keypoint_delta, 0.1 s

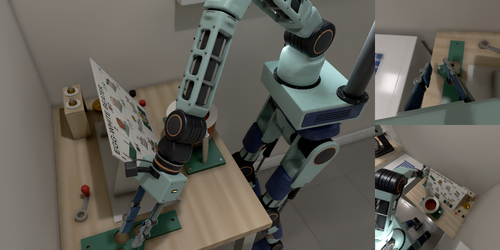R -128 663 339, -44 80 -41, -67 1 74, 35. Base. Camera 758, 0 69 72, 100 0 0

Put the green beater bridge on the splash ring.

R500503500500500500500500500
